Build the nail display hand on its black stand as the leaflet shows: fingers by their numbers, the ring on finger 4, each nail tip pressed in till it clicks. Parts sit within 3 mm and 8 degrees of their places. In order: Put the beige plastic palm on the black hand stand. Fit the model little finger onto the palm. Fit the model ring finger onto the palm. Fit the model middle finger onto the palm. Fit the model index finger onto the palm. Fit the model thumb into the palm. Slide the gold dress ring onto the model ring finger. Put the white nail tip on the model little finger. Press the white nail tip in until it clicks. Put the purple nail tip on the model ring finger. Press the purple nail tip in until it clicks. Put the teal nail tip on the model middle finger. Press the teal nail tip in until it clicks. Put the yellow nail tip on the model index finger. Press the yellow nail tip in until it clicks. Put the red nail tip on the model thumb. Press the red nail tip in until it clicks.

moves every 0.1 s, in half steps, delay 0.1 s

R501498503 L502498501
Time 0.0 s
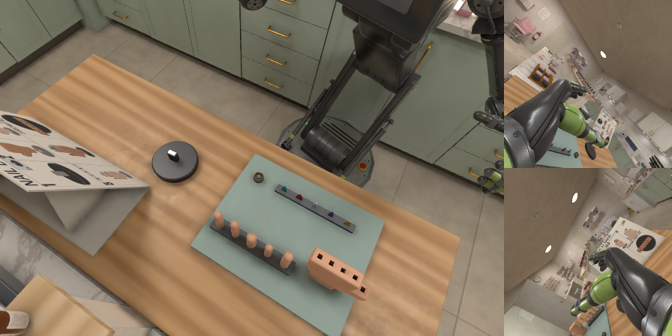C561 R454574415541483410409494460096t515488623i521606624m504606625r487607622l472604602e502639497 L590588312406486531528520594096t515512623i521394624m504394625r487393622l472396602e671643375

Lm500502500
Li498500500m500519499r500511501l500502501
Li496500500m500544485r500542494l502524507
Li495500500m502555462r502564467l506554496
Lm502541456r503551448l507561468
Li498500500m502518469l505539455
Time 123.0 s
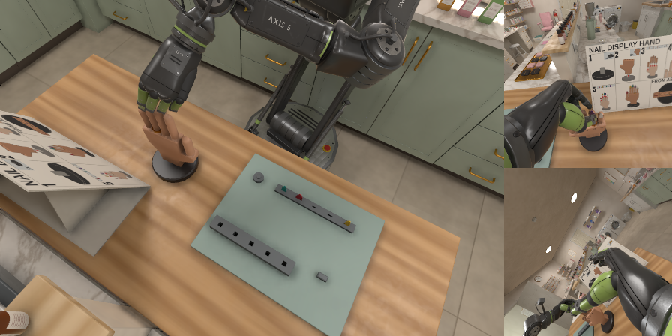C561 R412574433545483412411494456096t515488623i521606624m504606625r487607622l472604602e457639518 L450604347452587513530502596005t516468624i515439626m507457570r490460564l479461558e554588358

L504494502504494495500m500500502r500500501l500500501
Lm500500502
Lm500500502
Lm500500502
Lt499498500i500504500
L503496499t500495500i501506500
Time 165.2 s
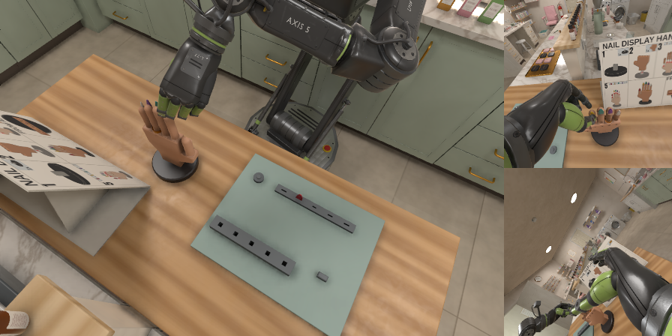C561 R412574433545483412411494456096t515488623i521606624m504606625r487607622l472604602e457639518 L460602342456589513526499597005t515468625i516438625m506457572r490459565l479461559e561588356

L585498469501504503500e584508477
L598516466501506503500e595518481
L598532464502506501500e603528488
L593544466502508501500e605530496
L590552467501508503500e607526504
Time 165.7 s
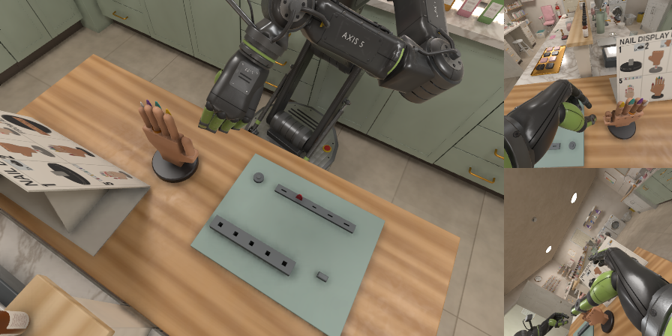C561 R413574433545483412411494456096t515488623i521606624m504606625r487607622l472604602e457639518 L481604335455588515530499596005t515468625i516438625m506456574r490459566l479461559e582591351

L588556468501508503500e601520510
L587558470502508501500
L587562470502506501500
L582566470502506501500
L580568471
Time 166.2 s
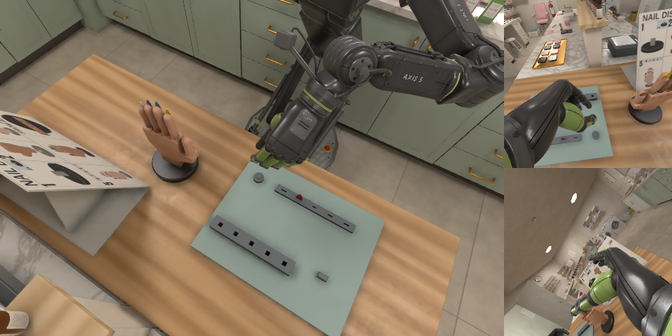C561 R412574433545483412411494456096t515488623i521606624m504606625r487607622l472604602e457639518 L505619326455587519536498593005t515468625i516438625m506456574r490459566l479461559e610596354

L576572474501504503500
L573572477
L563568479500504500500
L552560483
L531544490
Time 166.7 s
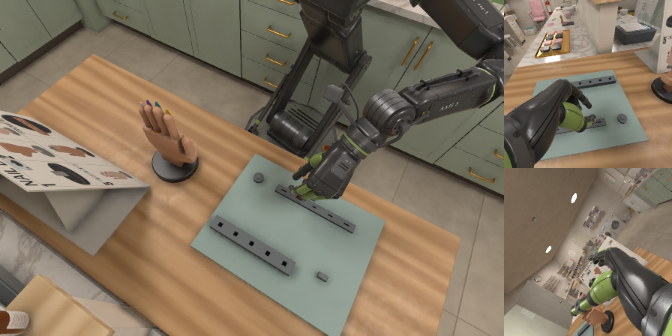C561 R413574433545483412411494456096t515488623i521606624m504606625r487607622l472604602e457639518 L524639319454586522540498592005t515468625i516438625m506456574r490459566l479461559e627595361

L514528498
L504512502
hold
hold
hold
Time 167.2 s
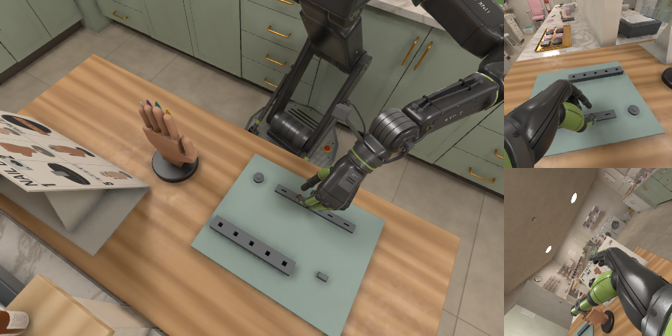C561 R412574433545483412411494456096t515488623i521606624m504606625r487607622l472604602e457639518 L528646318454586522540497592005t515468625i516438625m506456574r490459566l479461559e629596363

hold
L499498502
L496496503
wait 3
L502506505
L504514506499502502500
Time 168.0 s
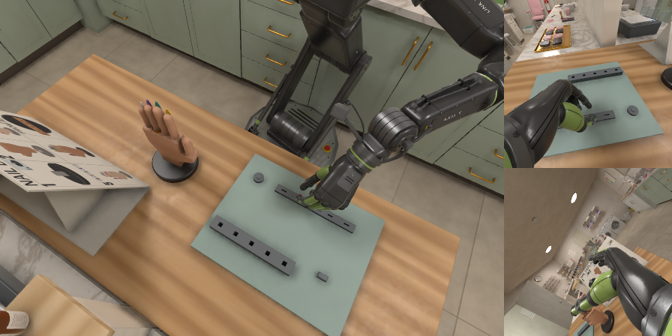C561 R412574433545483412411494456096t515488623i521606624m504606625r487607622l472604602e457639518 L528646318454586522540497592005t515468625i516438625m507456574r490459566l479461559e629596363

L504518506
L503516504
L501510503
hold
L500498500
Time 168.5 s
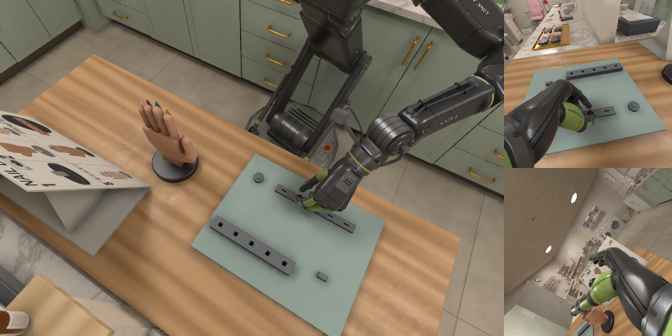C561 R413574433545483412411494456096t515488623i521606624m504606625r487607622l472604602e457639518 L528650319454586523541498591005t515468625i516438625m506456574r490459566l479461559e629597363

hold
Lt500494500i500504500
hold
Lt500494500i500504500
Lt500495500i500504500
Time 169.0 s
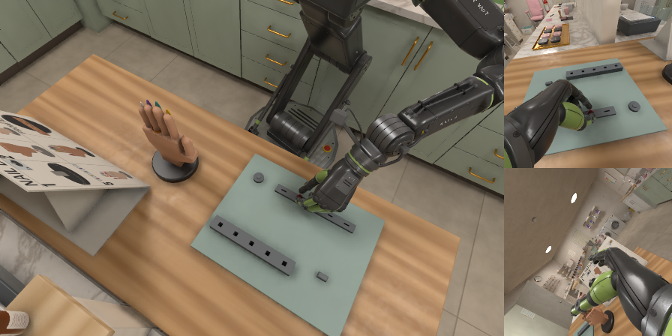C561 R412574433545483412411494456096t515488623i521606624m504606625r487607622l472604602e457639518 L528650318454586523541498591000t515464625i516441625m506456574r490459566l479461559e629597363

Lt500495500i500504500
Lt500496500i500505500
Lt500498500
Lt501495498i501504498
L501498503t501490496i501508496m500500497r500500497l500500498
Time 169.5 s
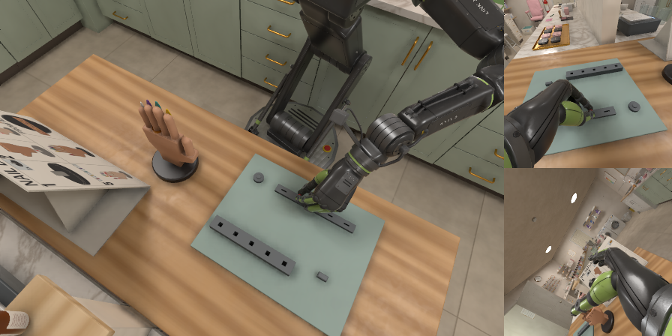C561 R412574433545483412411494456096t515488623i521606624m504606625r487607622l472604602e457639518 L528650318454586523541498591000t515459625i516445626m506456574r490459566l479461559e629597363

Ll501500497
Lm500500497r500500497
L501496503i502509497m500500497r500500497l501499497
L501486503m500500497r500500497
L498474504m500500497l500500498
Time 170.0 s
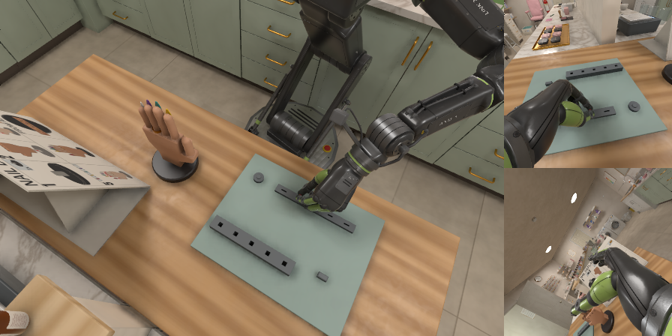C561 R412574433545483412411494456096t515488623i521606624m504606625r487607622l472604602e457639518 L528650318454586523541498591000t515458624i516445625m507456570r490459562l479461556e629597363

L483458508m500500497r500500497l500500498
L466448515500498500500
L445436523m500500497r500499497l500499498
L429430529500498500500e447508475
L419430531497496501500m500500497l500499498e436506472
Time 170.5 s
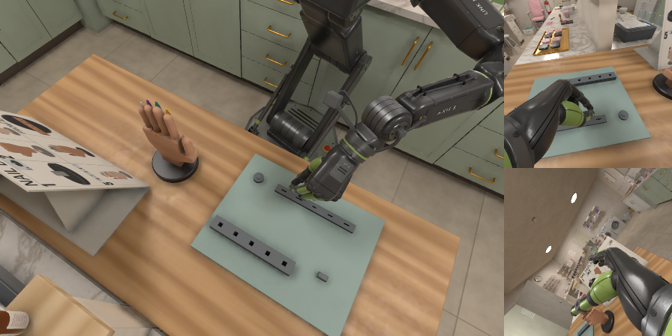C561 R413574433545483412411494456096t515488623i521606624m504606625r487607622l472604602e457639518 L521639321454586522540498592000t515458624i517445625m507456566r490459558l479460553e626597361

L416434533m500499498r499499499l500499499
L413436534499496502500
L413440534499496502500
L411444535497496501500r500499499l500499499
L408448536497496501500
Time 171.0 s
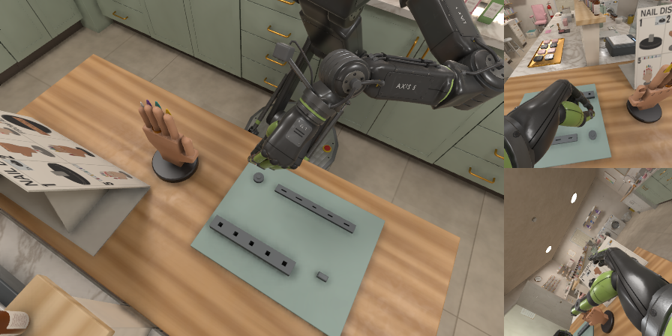C561 R412574433545483412411494456096t515488623i521606624m504606625r487607622l472604602e457639518 L498622329452586519537499593000t515458624i517445625m507455563r490458557l478459551e606599354

L405456537497496501500
L405468537e399490499
L413486534499496502500e407490505
L426500530
L456512519
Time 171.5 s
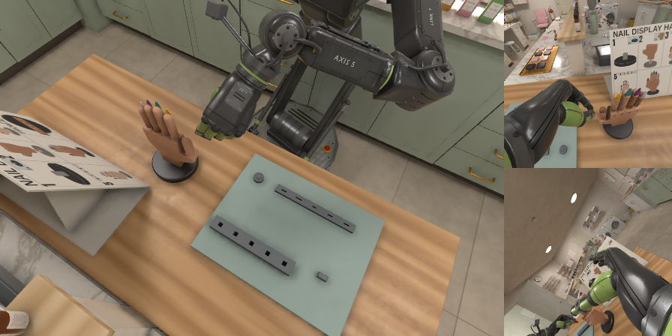C561 R412574433545483412411494456096t515488623i521606624m504606625r487607622l472604602e457639518 L473613338451586517534501594000t515458624i517445625m507455563r490457556l478458550e579597352

L483518508498500499500
hold
L504504500499500502500
L504498500t502492497
hold
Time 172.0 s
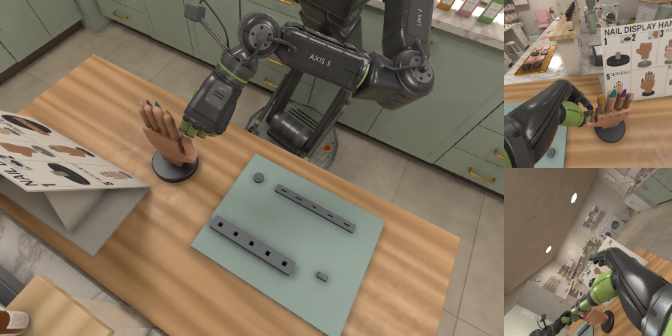C561 R412574433545483412411494456096t515488623i521606624m504606625r487607622l472604602e457639518 L467616340451586516533502594000t515458624i517445625m507455563r490457556l478458550e573599354

hold
hold
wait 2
L504498500
hold
L504500500
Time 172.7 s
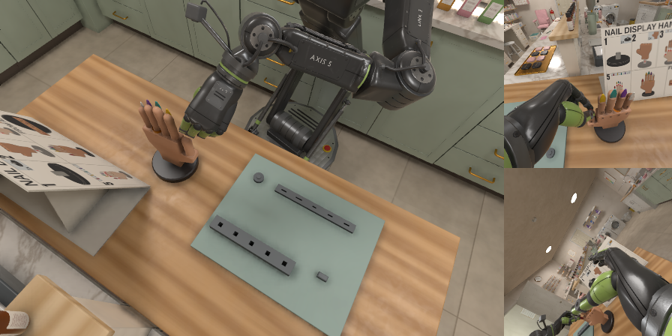C561 R412574433545483412411494456096t515488623i521606624m504606625r487607622l472604602e457639518 L467616340451586516533502594000t516458624i517446625m507455563r490457556l478458550e573599354

hold
hold
hold
L502500496498498499500
L501504494496496500500
L501504494495496502500
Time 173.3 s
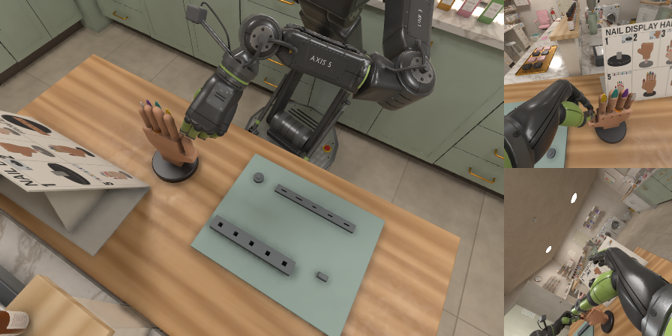C561 R412574433545483412411494456096t515488623i521606624m504606625r487607622l472604602e457639518 L467616340451586514532502595000t516458624i517446625m507455563r490457556l478458550e573599354

L500504496
L501504498
L502504501
L504504502
L504506502
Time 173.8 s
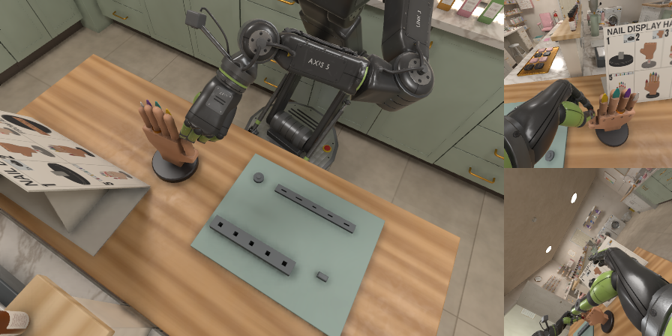C561 R412574433545483412411494456096t515488623i521606624m504606625r487607622l472604602e457639518 L467618339450586512531504595000t516458624i517446625m507455563r490457556l478458550e573600354

L504506502
L504504502
hold
hold
Lt501493498i500506498
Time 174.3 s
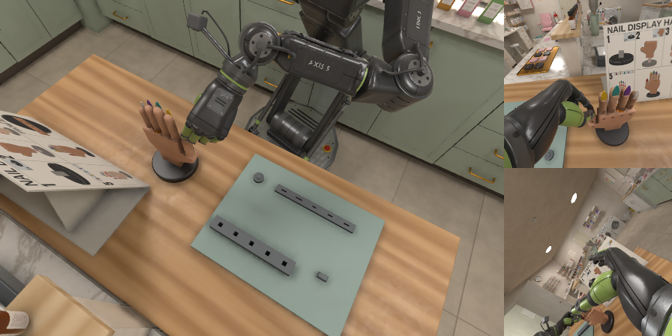C561 R412574434545483412411494456096t515488623i521606624m504606625r487607622l472604602e457639518 L467619339450586512531505595000t516458624i517446625m507455563r490457556l478458550e574601354

Lt500498499i500502499
Lt500501500i500499500
Lt500503500i500497500
Lt500505500i500495500
Lt500508500i499492500m500502503r500500503l500502504
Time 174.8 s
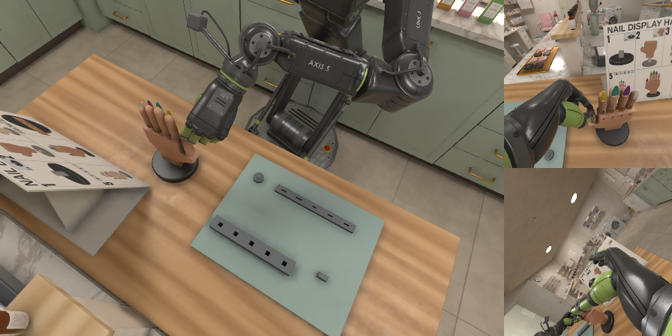C561 R412574433545483412411494456096t515488623i521606624m504606625r487607622l472604602e457639518 L467619339450586512531505595000t515461624i517445625m507455563r490457556l478458550e574601354

Lt500506500i498492501m500503505r500501504l500501503
Li498492501m500501507r500502507l501502506
Li498494501r500501504l501501502
L503498499503496499500m500500504r500499504l501502503
L502494501508494497500i500501500m500500502r500500502l501501503
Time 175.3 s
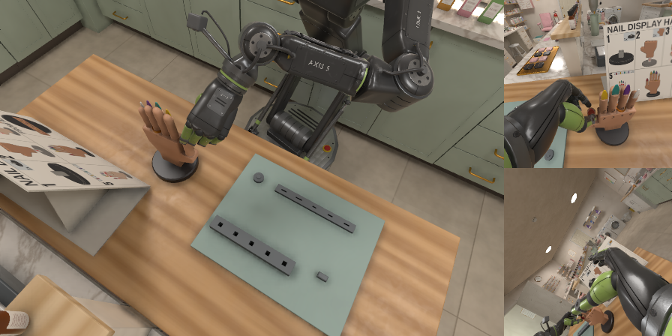C561 R412574434545483412411494456096t515488623i521606624m504606625r487607622l472604602e457639518 L467620339450586512531504595007t515467624i515435626m507457570r490459562l478460556e574601354

L502490501510492498500i501505500m500500502r500500502
L502490501508494497500m500500502
L503492499505496498500i500503500m499500502r500501501l500500501
Lm499499502r500501501
hold
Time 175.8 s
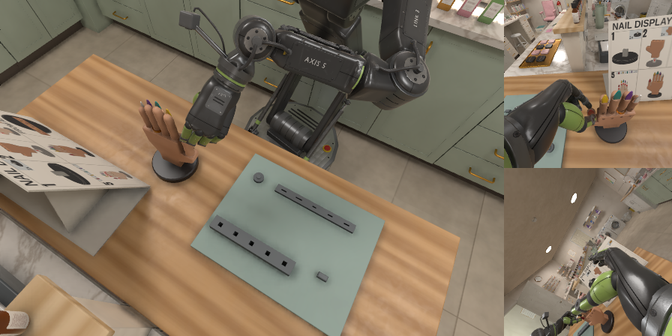C561 R412574434545483412411494456096t515488623i521606624m504606625r487607622l472604602e457639518 L467618339452586515526497597004t515467624i516439626m506458573r490459565l479462559e571600354

Lm500499501r500500501
Lt500495500i501506500
L502498501498502499500
L502498501497502501500i501506500
L502496501499502502500t500496500i501506500
Lt499496500i500505500
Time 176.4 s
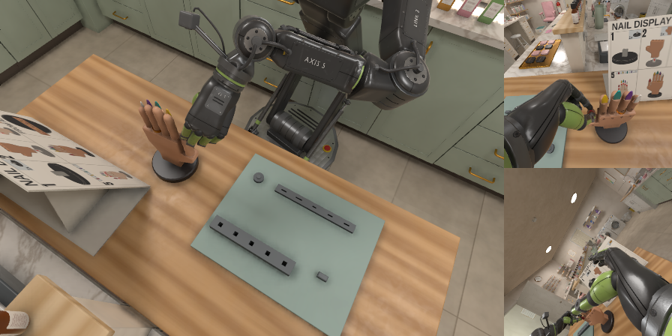C561 R412574433545483412411494456096t515488623i521606624m504606625r487607622l472604602e457639518 L467618339452586515527498596000t516463624i516444626m506456574r490459566l479462559e571600354

Lt499496500
Lt500495499i501507498
Lt502483493i503517493m500500497r500500498l500499498
Lt504473486i506527486r500500497l501500497
Lt504470484i505530483m500500497l501500497
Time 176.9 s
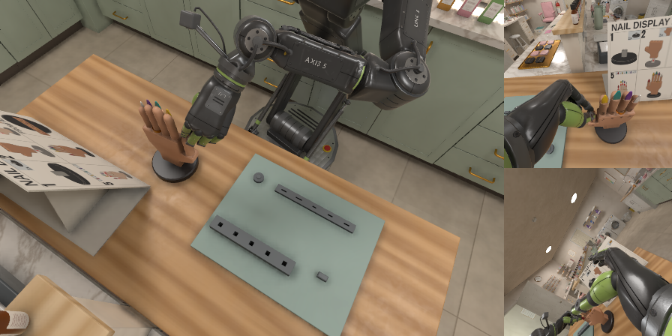C561 R412574433545483412411494456096t515488623i521606624m504606625r487607622l472604602e457639518 L467618339451586515527498596000t515461625i517449626m506456574r490459566l479461559e571600354

Lm500500497r500500497l501499497
Li506529484m500500497r500500497l501499497
L504502500t506471486m500500497
L504504500m500500497r500500497l500500498
L504506497
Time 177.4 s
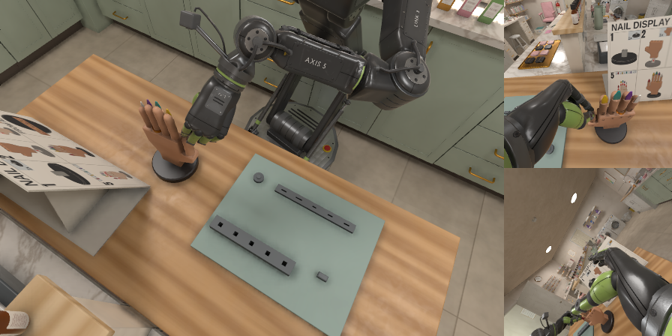C561 R412574433545483412411494456096t515488623i521606624m504606625r487607622l472604602e457639518 L467618339451586515527498596000t514459624i517450625m506456569r490460561l480460554e571600354

L504508497m500500497r500499497l500500498
L503512499
L503516499m500500497l500499499
L501520498m500499498r499499498
L501522498
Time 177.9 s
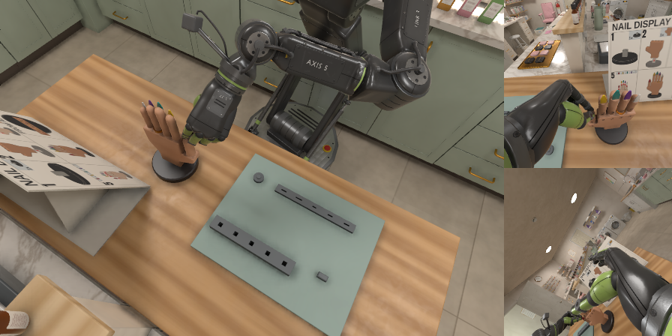C561 R412574434545483412411494456096t515488623i521606624m504606625r487607622l472604602e457639518 L467619339451586515527499596000t514460624i517450625m506456565r490459558l479460552e572601354

L503522499
Lm500499499r500499499l500499499
L502514501
L504506502
L503502504
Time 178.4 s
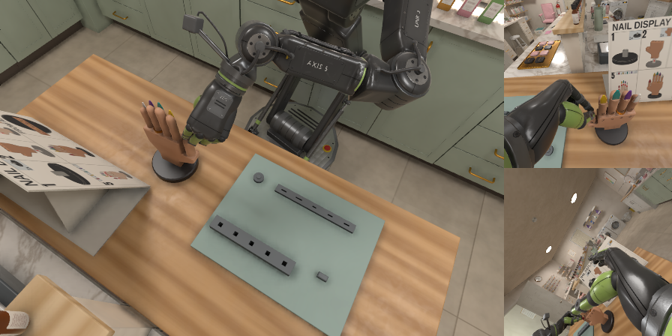C561 R412574434545483412411494456096t515488623i521606624m504606625r487607622l472604602e457639518 L467619338450586515527499596000t515460624i517450625m506455563r490457556l478459551e572601354

L503498504
L502496505
hold
hold
Lt507470485
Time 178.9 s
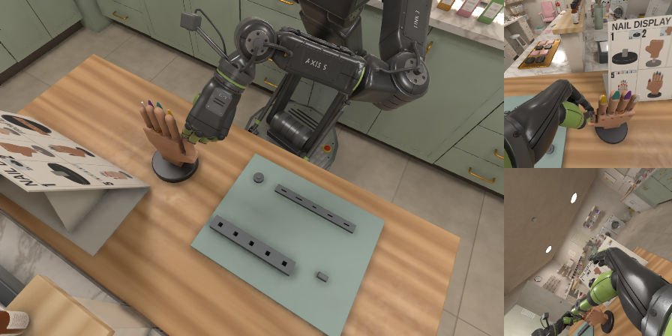C561 R412574433545483412411494456096t515488623i521606624m504606625r487607622l472604602e457639518 L467619339451586515527498596000t514460624i517450625m506454563r490457556l478458551e571600354

Lt506476489i505524488
Lt502490497i502509497
Lt500501500i500499500
Lt500503500i500498500
Lt500505500i499495500
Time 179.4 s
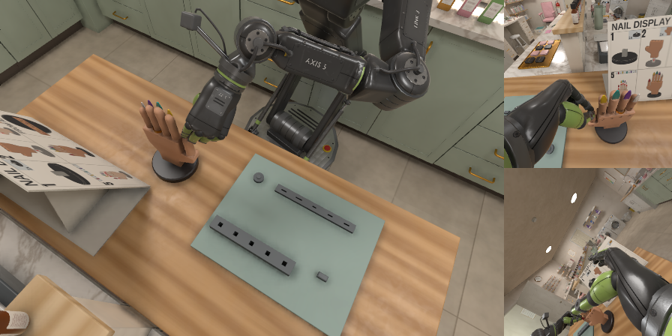C561 R412574433545483412411494456096t515488623i521606624m504606625r487607622l472604602e457639518 L467619339451586515527498596000t514461624i517449626m506454563r490457556l478458551e571600354

Lt500506500i498488500m500501505r500502503l500501501
Lt501506500i498485499m500502507r500502506l500502505
Lt501503500i499491498m500502507r500501505l500501504
Lt501500500i500497500m500501504r500500503l501501506
Li500502501m500500502r500500502
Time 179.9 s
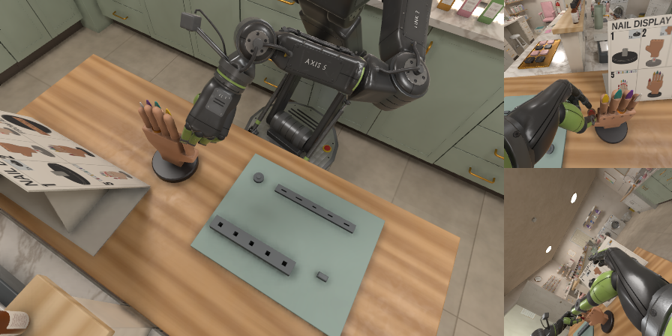C561 R412574433545483412411494456096t515488623i521606624m504606625r487607622l472604602e457639518 L467619339452586516527498596007t515469624i516437625m506456569r490459561l478460554e571600354

Lm500500502r500500502l501501504
Lt500499500m500500502r500500502l500500502
Lm500500502r500500502
L503496499m500500502r500500502l500500501
L503494499r500500502
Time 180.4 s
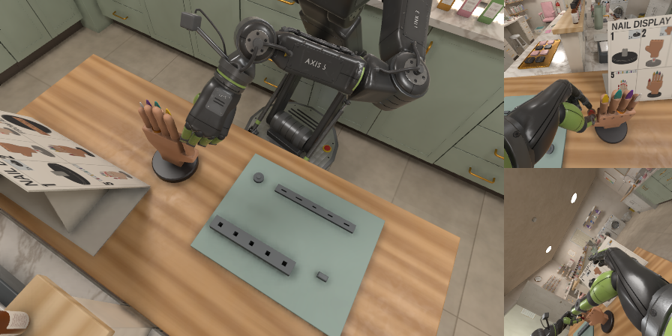C561 R412574433545483412411494456096t515488623i521606624m504606625r487607622l472604602e457639518 L467619339452586515527498596004t515467624i516439626m506457573r490459564l478461559e571600354

L502492501e499488497
L504492502e499490497
L505490503
L506490505
L505494504
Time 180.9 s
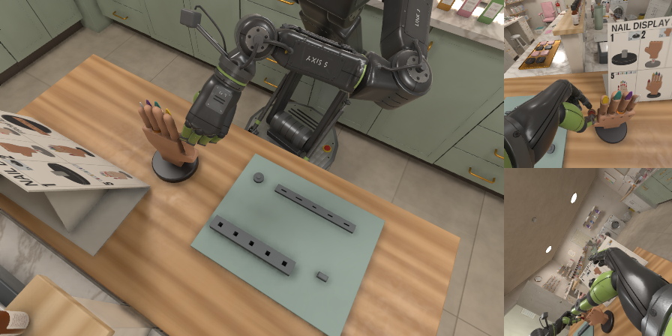C561 R412574433545483412411494456096t515488623i521606624m504606625r487607622l472604602e457639518 L467617339452586515527498596004t515467624i516439626m506457574r490459566l478461560e572599354

L504502502
L502504501
L503504499
hold
hold
